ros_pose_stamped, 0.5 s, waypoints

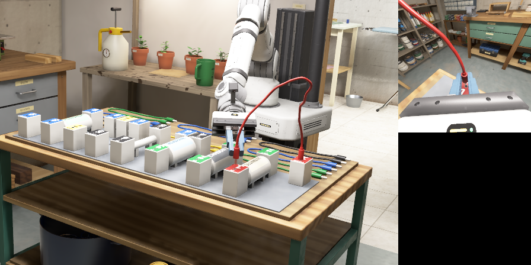R 778 443 990, 64 63 -44, 70 -71 0, 13. Base. Camera 1876 1263 1424, -73 -63 -28, -66 75 6
pose: {position: {x: 0.7777, y: 0.4433, z: 0.9896}, orientation: {x: -0.786, y: -0.320, z: -0.490, w: 0.200}}
gripper: {position: 0.0134}
base: {forward: 0.0000, left: 0.0000, turn_left: 0.000}

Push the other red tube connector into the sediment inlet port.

pose: {position: {x: 0.7780, y: 0.4431, z: 0.9801}, orientation: {x: -0.786, y: -0.323, z: -0.490, w: 0.197}}
gripper: {position: 0.0000}
base: {forward: -0.0002, left: 0.0000, turn_left: 0.000}
